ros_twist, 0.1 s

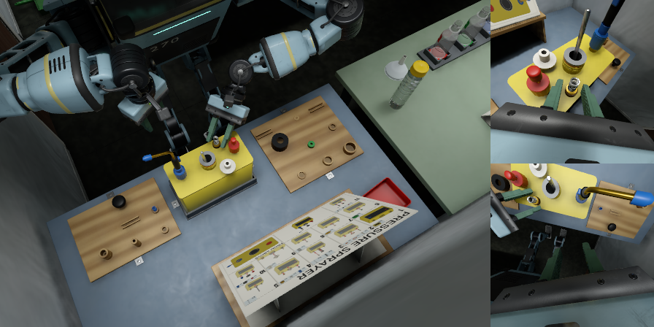R 374 -185 351, -2 1 -100, 44 -90 -2, 40. L 429 -50 200, 44 -65 -62, -82 -57 0, 35. Base. Camera 895 -215 1141, -35 20 -92, 49 87 0

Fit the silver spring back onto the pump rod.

right_twist: {linear: {x: 0.000, y: 0.000, z: 0.000}, angular: {x: 0.00, y: 0.00, z: 0.00}}
right_gripper: {position: 0.040}
left_twist: {linear: {x: -0.037, y: 0.071, z: 0.075}, angular: {x: 0.11, y: 0.03, z: 0.08}}
left_gripper: {position: 0.035}
cmd_vel: {linear: {x: 0.000, y: 0.000}, angular: {z: 0.00}}
